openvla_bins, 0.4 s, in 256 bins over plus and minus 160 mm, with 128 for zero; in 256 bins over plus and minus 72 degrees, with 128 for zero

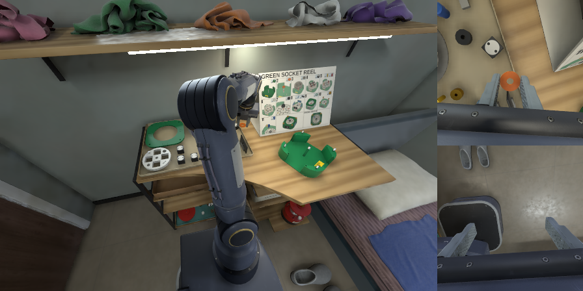R 420 574 103, 0 68 73, 20 72 -67, 110. L 117 -106 708, 4 51 86, 99 12 -12, 31. Base. Head 78 47. Camera 1309, 0 -68 -73

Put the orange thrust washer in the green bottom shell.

128 128 128 128 128 128 255 190 148 96 128 143 144 67 128 128 128 128 128
